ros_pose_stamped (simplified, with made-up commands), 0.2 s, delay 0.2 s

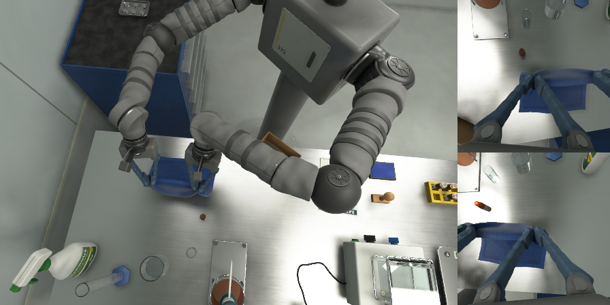R 682 -32 110, 29 38 -88, 80 -60 0, 4. L 573 86 109, 40 23 -88, 50 -87 0, 4. Camera 626 260 935, -23 -23 -95, -76 65 3
right_pose: {position: {x: 0.6816, y: -0.0322, z: 0.1102}, orientation: {x: -0.868, y: -0.431, z: -0.221, w: 0.110}}
right_gripper: {position: 0.0038}
left_pose: {position: {x: 0.5728, y: 0.0865, z: 0.1090}, orientation: {x: -0.938, y: -0.251, z: -0.232, w: 0.062}}
left_gripper: {position: 0.0036}

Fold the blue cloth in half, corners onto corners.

right_pose: {position: {x: 0.6285, y: -0.0723, z: 0.0774}, orientation: {x: -0.881, y: -0.413, z: -0.209, w: 0.098}}
right_gripper: {position: 0.0030}
left_pose: {position: {x: 0.5256, y: 0.0512, z: 0.0772}, orientation: {x: -0.948, y: -0.227, z: -0.217, w: 0.050}}
left_gripper: {position: 0.0014}
